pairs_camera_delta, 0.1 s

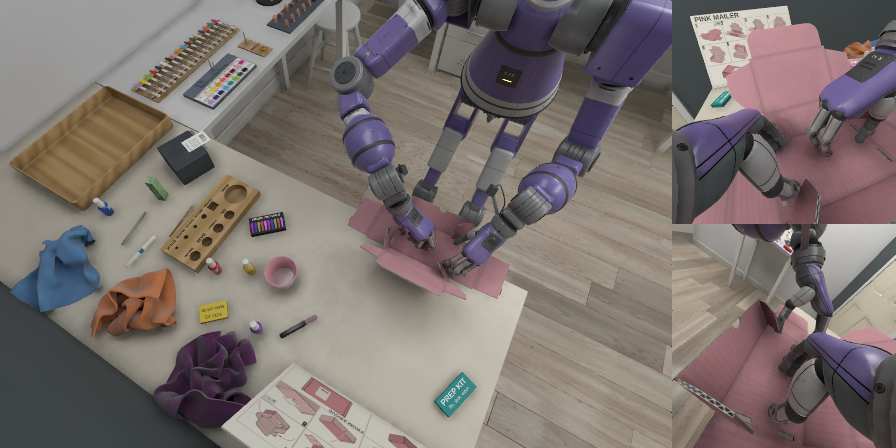R 216 38 1005, 2 48 87, 81 50 -30, 50, tips 14 14 124, 24 79 125, 6 79 125, -10 41 64. L 311 75 970, -36 24 90, 51 -76 40, 56, tips 15 -13 124, 21 -83 126, 4 -85 125, -12 -86 121. Base. Camera 1700, -2 -48 -88

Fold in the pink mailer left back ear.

R: position x=-1 y=+2 z=+10 rotation rx=+0.4 ry=+0.1 rz=+0.1 grip=+1 thumb thumb_x=+1 thumb_y=+0 thumb_z=+0 index index_x=+0 index_y=+1 index_z=+0 middle middle_x=+0 middle_y=+1 middle_z=+0 ring ring_x=+0 ring_y=+0 ring_z=+0 | L: position x=+25 y=+10 z=-9 rotation rx=+0.0 ry=-0.2 rz=-0.4 grip=+4 thumb thumb_x=+0 thumb_y=+3 thumb_z=+0 index index_x=+0 index_y=-2 index_z=+0 middle middle_x=+0 middle_y=+0 middle_z=+0 ring ring_x=+0 ring_y=+0 ring_z=+0 | base forward=+0 left=+0 turn_left=+0.0
